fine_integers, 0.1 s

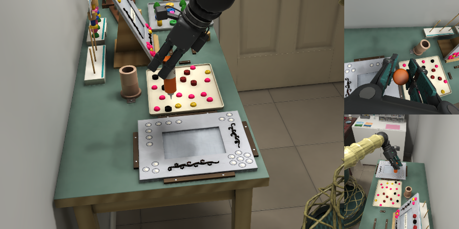R 651 112 987, 56 -9 -82, -15 -99 0, 28. Camera 409 1018 1510, 20 -79 -58, -98 -20 -6
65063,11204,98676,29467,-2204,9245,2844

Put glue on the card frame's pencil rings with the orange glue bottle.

68740,8193,100512,29258,-2985,9175,2627
